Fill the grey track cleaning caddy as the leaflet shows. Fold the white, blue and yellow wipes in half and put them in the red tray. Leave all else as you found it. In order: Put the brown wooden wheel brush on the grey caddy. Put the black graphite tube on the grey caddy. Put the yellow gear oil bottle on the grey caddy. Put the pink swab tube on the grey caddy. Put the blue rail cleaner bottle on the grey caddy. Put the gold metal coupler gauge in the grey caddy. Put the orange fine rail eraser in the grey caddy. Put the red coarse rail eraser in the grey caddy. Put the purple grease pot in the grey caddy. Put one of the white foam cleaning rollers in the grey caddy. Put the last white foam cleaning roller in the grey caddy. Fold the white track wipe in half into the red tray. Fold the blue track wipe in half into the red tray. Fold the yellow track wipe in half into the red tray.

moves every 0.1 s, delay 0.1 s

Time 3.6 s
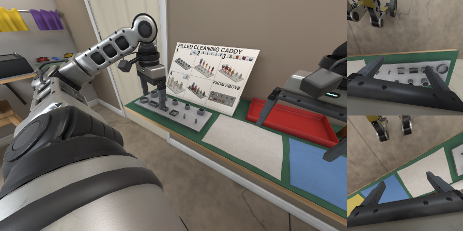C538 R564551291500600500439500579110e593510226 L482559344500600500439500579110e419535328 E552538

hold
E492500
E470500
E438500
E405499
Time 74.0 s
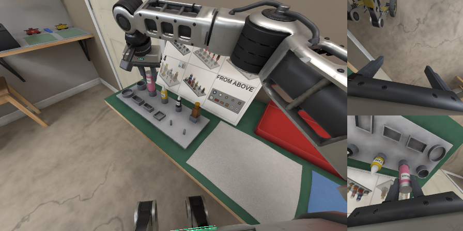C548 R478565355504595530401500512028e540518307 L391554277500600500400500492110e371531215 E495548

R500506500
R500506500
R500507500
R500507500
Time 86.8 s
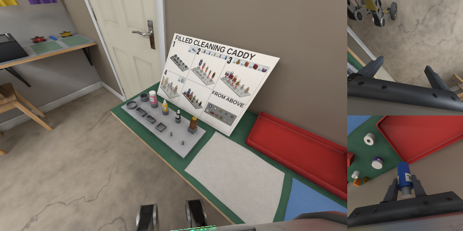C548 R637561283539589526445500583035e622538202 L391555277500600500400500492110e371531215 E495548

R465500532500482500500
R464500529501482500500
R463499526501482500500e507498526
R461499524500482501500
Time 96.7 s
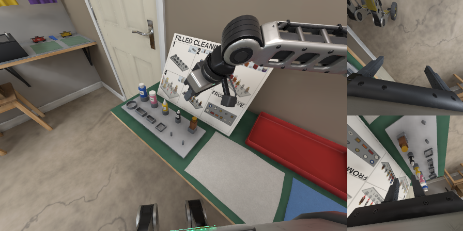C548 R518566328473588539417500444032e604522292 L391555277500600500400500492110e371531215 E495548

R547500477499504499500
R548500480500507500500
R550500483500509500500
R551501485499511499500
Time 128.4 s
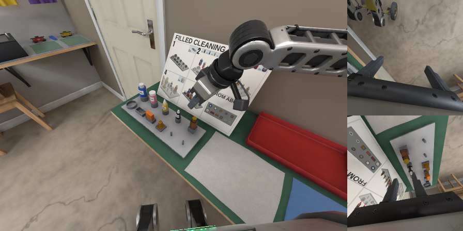C548 R522569323472591531426499433036e605522291 L391554277500600500400500492110e371532216 E495548

R550499490499506499500
R548500490498509499500
R545500491498513499500
R544500492499516499500
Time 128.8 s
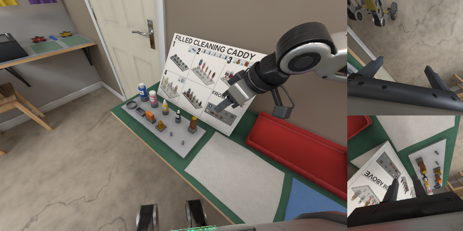C548 R543568318476591532419499442036e620524272 L391555277500600500400500492110e371532215 E495548

R543500492498517499500
R542500491498518499500
R542500491498518500500
R543500491498518500500
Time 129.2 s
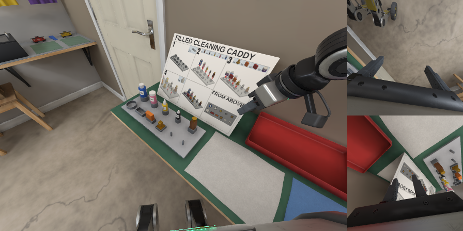C548 R561568314485592535407499464036e627526256 L391555277500600500400500492110e371532215 E495548

R544500490498518499500
R544500490498517499500
R542500489498517499500
R541501488498518499500
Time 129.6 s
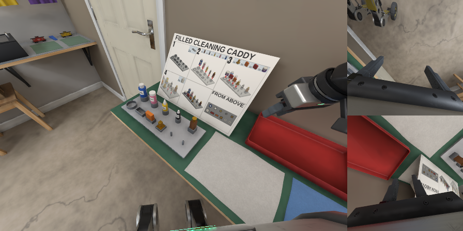C548 R580568310495593535401498490036e630529240 L391555277500600500400500492110e371532216 E495548

R539501487498518499500e499508470
R539500486498518499500e498509473
R537500485498517499500
R533501484498516500500
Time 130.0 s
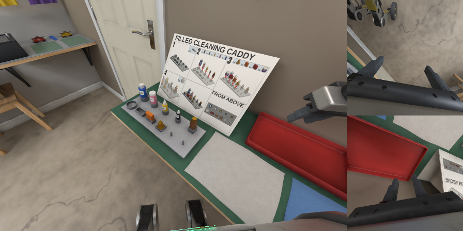C548 R597569304505594533401499516036e630533227 L391555277500600500400500492110e371532215 E495548

R520500489499510500500
R508500496
hold
hold
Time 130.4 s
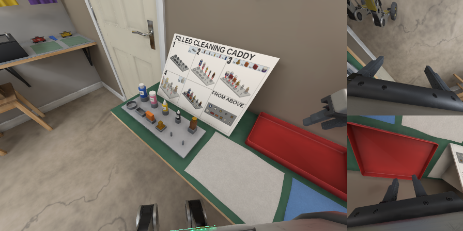C548 R604569300509595531404500528036e629534220 L391555277500600500400500492110e371532215 E495548

R511500493499508500500
R523500485499515501500
R528500481499518501500
R527500480499517501500e493506481
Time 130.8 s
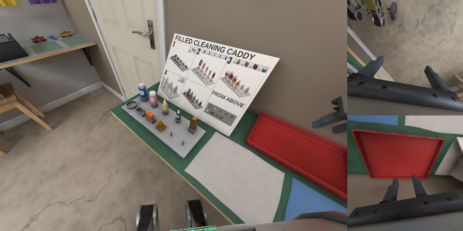C548 R610569296512595528409499541036e628534216 L391555277500600500400500492110e371532215 E495548

R526500480499517501500
R526500478499518502500
R525500477499518502500
R523500476498518501500
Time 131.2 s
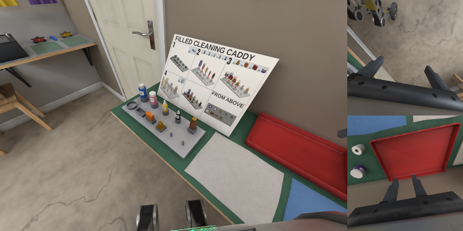C548 R622569287516596523423498564036e625537207 L391555277500600500400500492110e371532215 E495548

R522501476498517501500
R521501476499517501500e491505483
R520500476499518501500
R519501477499518501500e492496485
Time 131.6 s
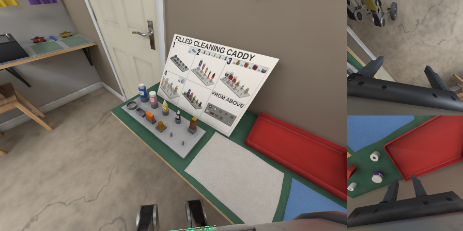C548 R632570276520597516445498583036e620538198 L391555277500600500400500492110e371532215 E495548

R518501477498517501500e493488486
R518501478498517501500
R517501479499518501500
R517502478499518502500
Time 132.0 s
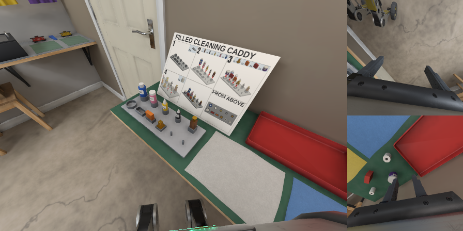C548 R639569267522597509465499594036e618534194 L391554277500600500400500492110e371532216 E495548

R517503477499517502500
R519504474499517501500
R523506468499516501500
R527509462500515501500e485505483
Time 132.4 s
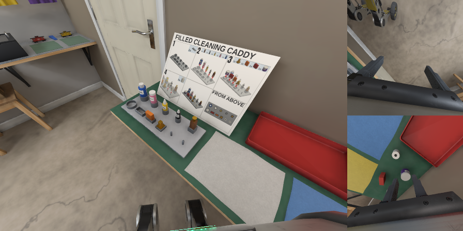C548 R647570256521598502491500600036e614533189 L391554277500600500400500492110e371532216 E495548

R528512459500516501500e485507484
R526514459500517502500e487505487
R523515463500517502500e489504489
R519516468500516501500e493505494
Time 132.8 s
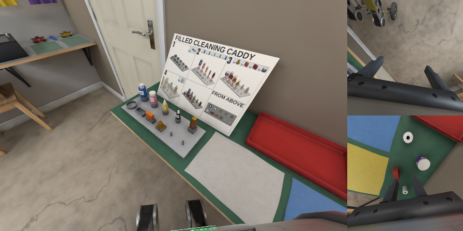C548 R658576239518598498515500599036e608536183 L391555277500600500400500492110e371532215 E495548

R513522478499511500500
R508527488e496492495
R505529494500500500500e498479496
R502528496e499486498
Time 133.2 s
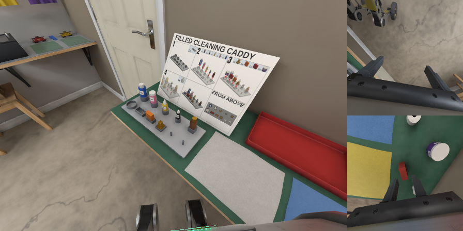C548 R663586231517598495527500596036e606536180 L391554277500600500400500492110e371531216 E495548

R500525499e499499499
R499521501
R500513501
R500505500
